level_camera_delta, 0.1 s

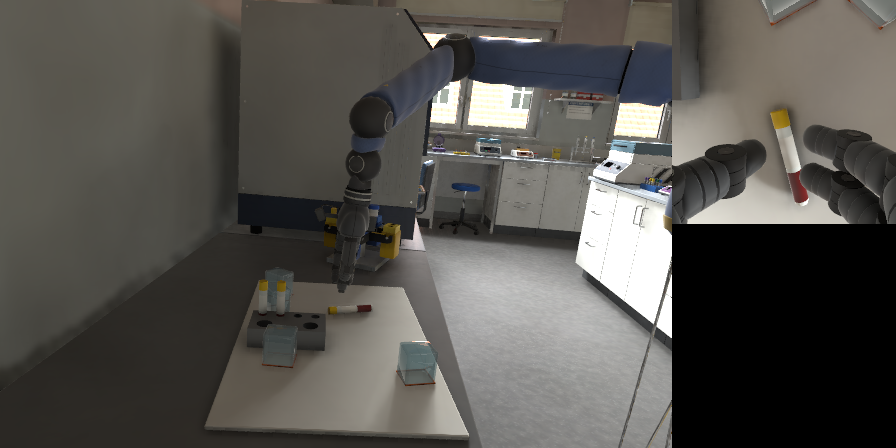R 40 370 1007, -10 100 1, 0 -1 100, 25, tips 0 -25 177, 15 23 178, -15 23 178. Base. Camera 463, 2 24 97, 100 -7 0

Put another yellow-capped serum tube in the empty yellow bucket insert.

R500513501501486496502t500500500i500502500m500502500 B500500500
